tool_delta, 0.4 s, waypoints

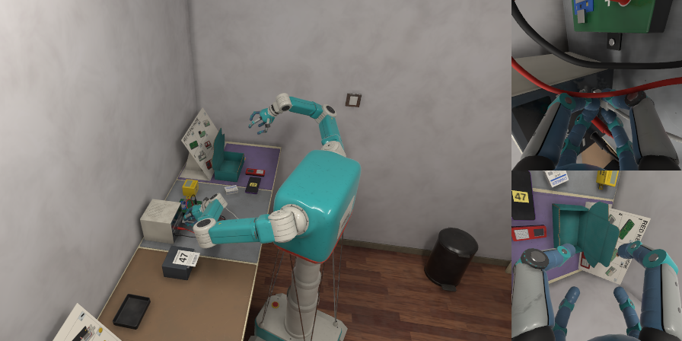R 15 929 1685, -64 74 22, -47 -60 65, 69, tips 0 -42 123, 41 0 123, 0 41 123, -41 0 123. L -321 1262 1321, -77 62 11, 54 56 63, 8, tips 0 16 123, 4 0 118, 0 -6 118, -17 0 124. Base. Camera 1319, 1 59 81, 100 -2 0

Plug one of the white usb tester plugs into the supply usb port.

R500500501500500500501t500499500i501500500m500501500r500500500 L502498505501500501492t500476484i480500484m500521484r537500473 B500500500
